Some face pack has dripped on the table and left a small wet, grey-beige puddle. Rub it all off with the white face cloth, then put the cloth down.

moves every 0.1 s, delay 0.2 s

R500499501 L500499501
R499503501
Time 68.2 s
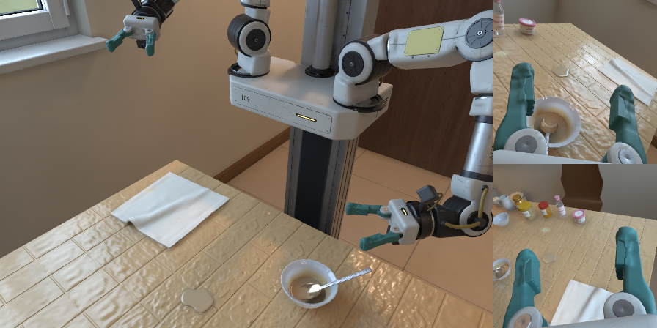C534 R437561446485529406401495514072e505504523 L548618372400507494494496600072e609547416

R499508500502501499500
R497518498504502498500
R496529495506504497500
R495541493508505497500
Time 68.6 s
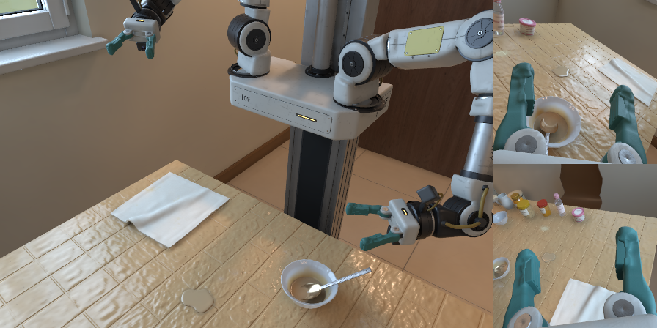C534 R437566445484533407401496515072e503504522 L548618372400507494494495600072e609547416

R495550492510506496500
R497555493511507496500
R500557495511507495500
R503557497511507495500
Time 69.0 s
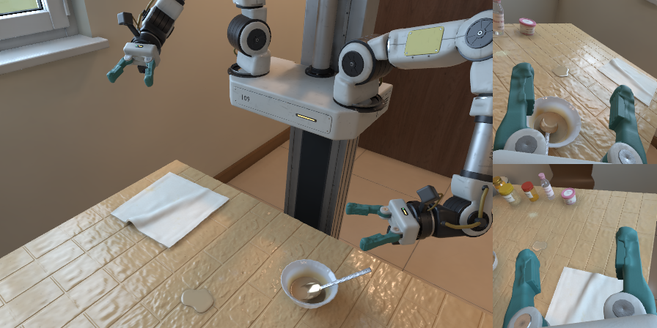C534 R435583442480544412402498522072e492505517 L548618372400507494494495600072e609547416

R505556498511507496500
R508557500511507496500
R511556503511507496500
R513556505511507496500
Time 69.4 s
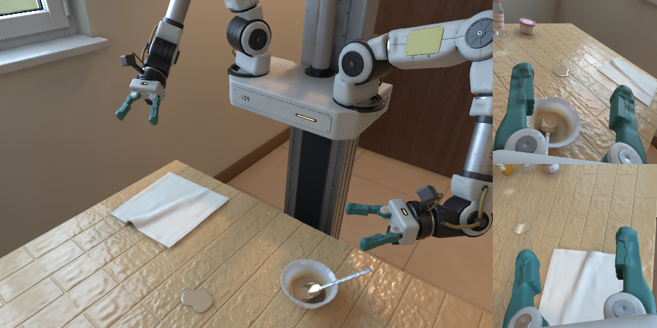C534 R437606440475557422405500530072e480509508 L548618371400507494494495600072e609547416

R516555508511506495500e487520461
R518554510511507495500e497523454
R520551512512507496500e507524451
R520547514512507496500e513525453
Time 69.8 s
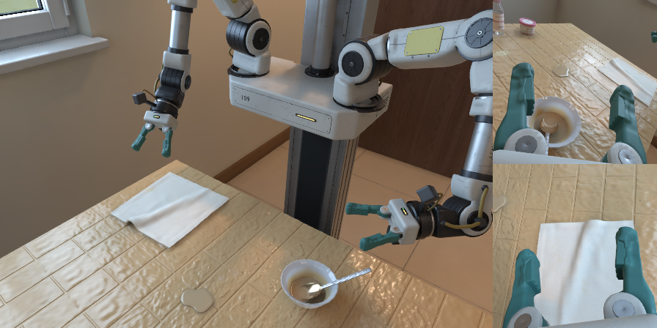C534 R444631443473571435408502540072e473517493 L548618372400507494494495600072e609547416

R518540514510506497500e517524459
R514530512507505497500e516521469
R509520509505503498500e512514480
R505510505503502499500
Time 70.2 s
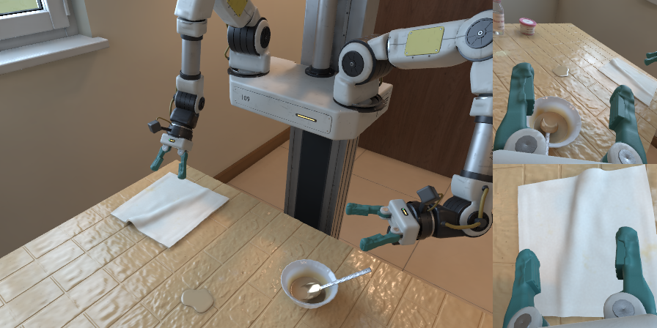C534 R450645447472579445411501546072e478527477 L548618371400507494494495600072e609547416

hold
hold
hold
hold
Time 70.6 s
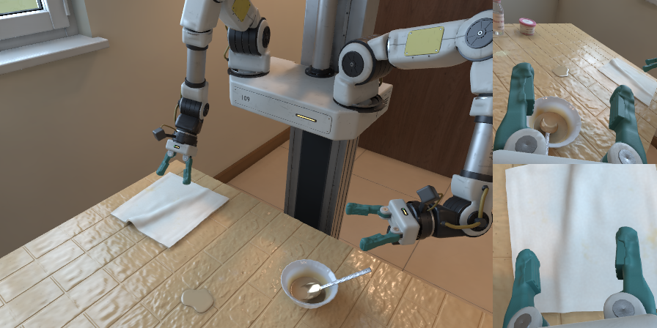C534 R451648448472581448412500548072e480529474 L548618372400507494494495600072e609547416

hold
R500499502
hold
hold
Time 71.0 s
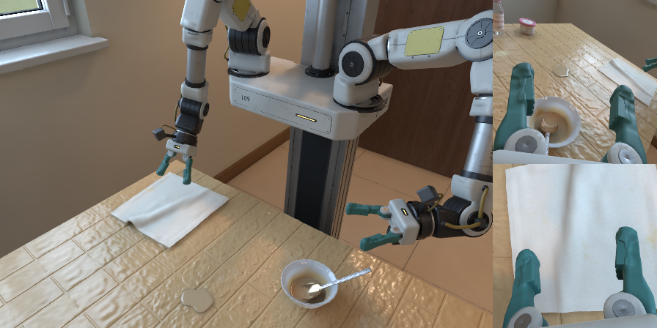C534 R451648448472581448412500548072e480529475 L548618371400507494494495600072e609547416

R499500501
R499503499
R498509497e503511490
R496518494e507521480
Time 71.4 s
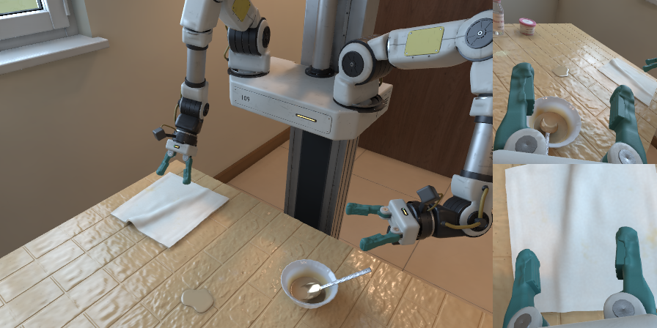C534 R451649448472581448412500548072e480529474 L548618372400507494494495600072e609547416

R494525491e510530475
R494526490e511532476
R495524492e511529480
R496519494e511525484
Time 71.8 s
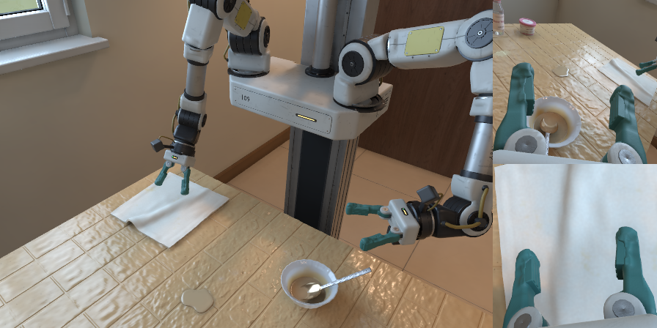C534 R449657444472581448412500548072e483540466 L548618371400507494494495600072e609547416

R497515496e511521488
R498512498e507516492
R499510499500500500486e503512495
R499505501
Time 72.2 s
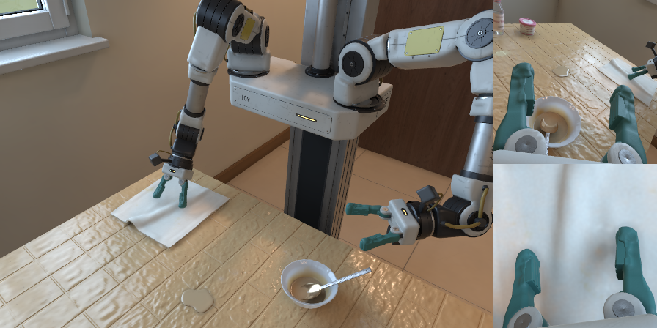C534 R448664442472581448412500548072e486548461 L548618371400507494494495600072e609547416

R500501502500500500490
R501499503500500500490
R501500503500500500490
R500500503500500500490
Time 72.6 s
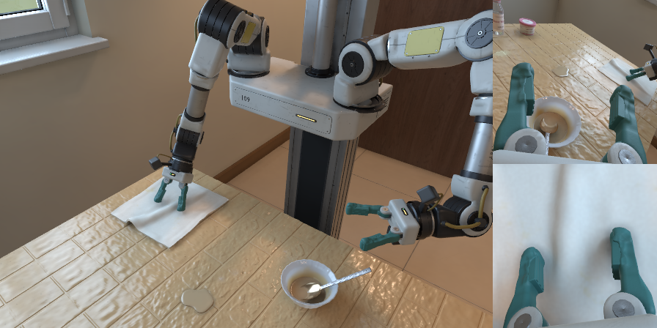C534 R448665442472581448412500548058e487550460 L548618372400507494494495600072e609547416

R501500503500500500490
R501500503500500500490
R501500503500500500490
R501500503500500500490
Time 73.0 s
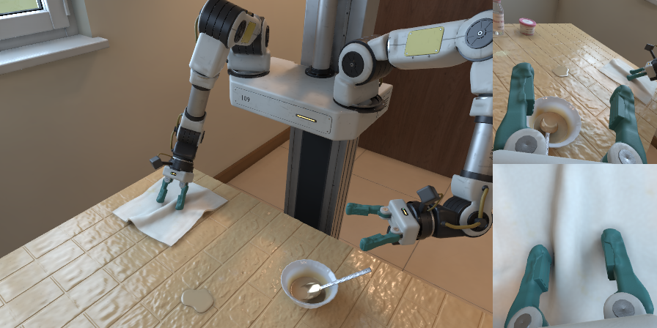C534 R448665443472581448412500547048e487550460 L548618372400507494494495600072e609547416

R501500503500500500490
R500500503500500500490
R500500503500500500490
R500500502500500500490
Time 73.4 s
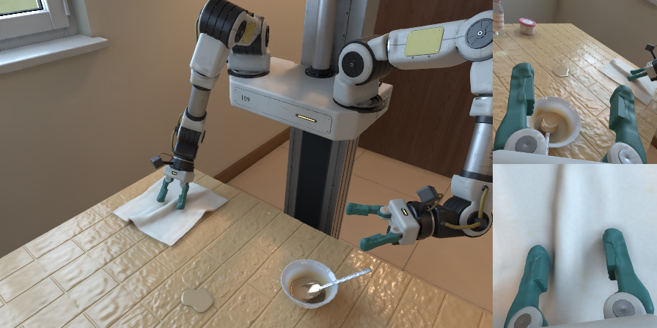C534 R448665443472581448412500547038e487550460 L548618372400507494494495600072e609547416

R500501501500500500490
R500500501500500500490
R500500501500500500490
R500501501500500500490
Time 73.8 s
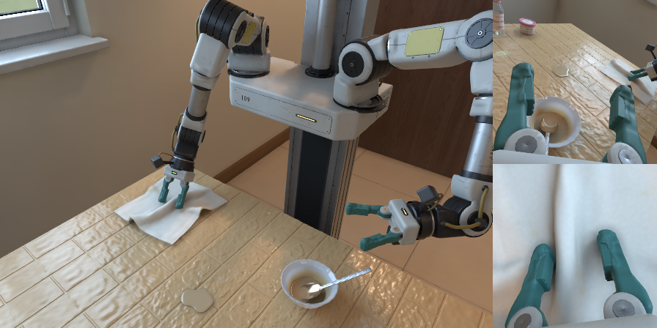C534 R448665443472581448412500547034e487550460 L548618372400507494494495600072e609547416

R500501501500500500490
R500500501500500500490
R500500501500500500490
R500500501500500500490
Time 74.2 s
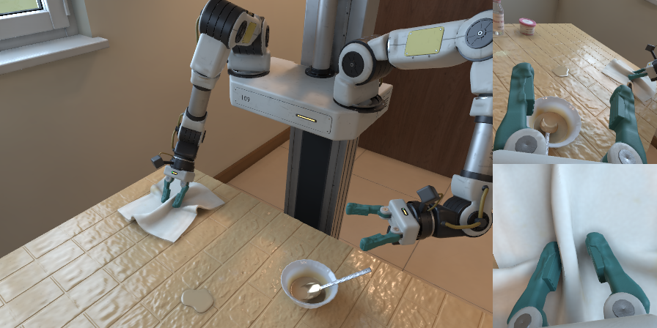C534 R448665443472581448412500547021e487550460 L548618371400507494494495600072e609547416

R500500501500500500490
hold
R499500501500500500494
R499500501500500500494
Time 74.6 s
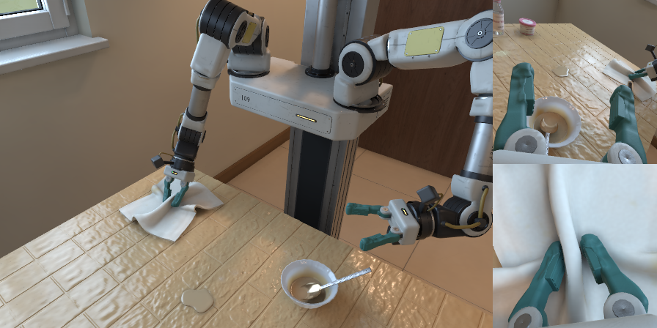C534 R448665443472581448412500548011e487550460 L548618371400507494494495600072e609547416

R500500501500500500494
hold
hold
hold
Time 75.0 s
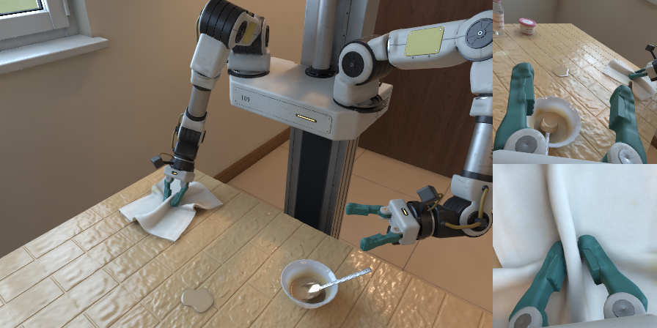C534 R448666443472581448412500548004e487550460 L548618371400507494494495600072e609547416

hold
R499494501
R499488500
R499477498
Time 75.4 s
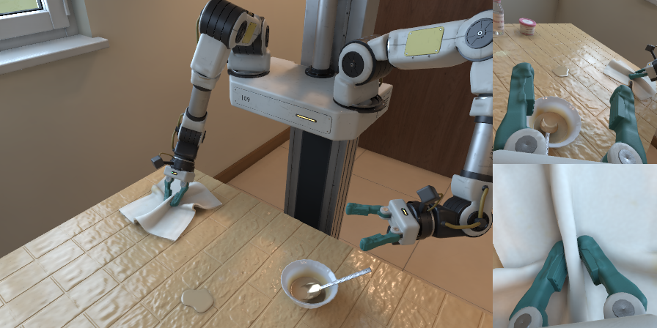C534 R448664443472581448412500548004e487549460 L548618371400507494494495600072e609547416

R499467495
R500461490
R501459483
R504461473499497500500
